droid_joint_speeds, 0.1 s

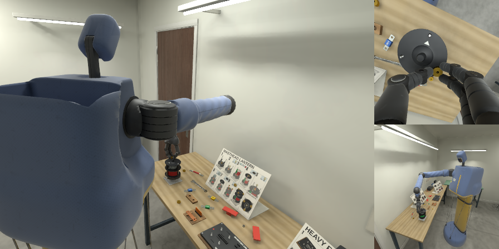R joints 86 26 -104 93 -75 -5 93, 782 -82 1028, 1 0 -100, 44 90 0, 13, tips 0 -19 176, 15 16 178, -15 16 178. Torso joints 939. Base. Camera -627 -501 1780, 92 21 -32, 23 -97 3

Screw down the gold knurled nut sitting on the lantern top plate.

[-0.16, 0.02, 0.25, -0.03, -0.18, -0.12, 1.78, 1.00, 0.000, 0.000, 0.000, 0.000, 0.000, 0.000, 0.000, 0.000, 0.000, 0.003, 0.000, 0.000, 0.00]
